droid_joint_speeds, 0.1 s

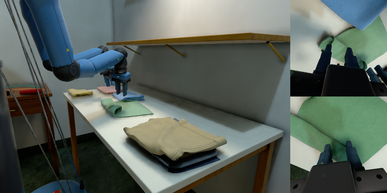R joints -24 7 99 8 -95 -5, 463 -9 106, 11 20 -97, 52 -84 -12, 33. L joints 6 5 103 18 -105 25, 480 194 123, 8 -29 -95, 43 -85 29, 32. Torso joints 746. Base. Camera 16 -956 350, 52 82 -25, 84 -54 0

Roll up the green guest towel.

[0.12, 0.08, -0.09, -0.19, -0.05, -0.65, 0.64, -0.33, -0.09, 0.13, -0.27, 0.38, -1.08, 0.66, 0.000, 0.000, 0.000, 0.00]
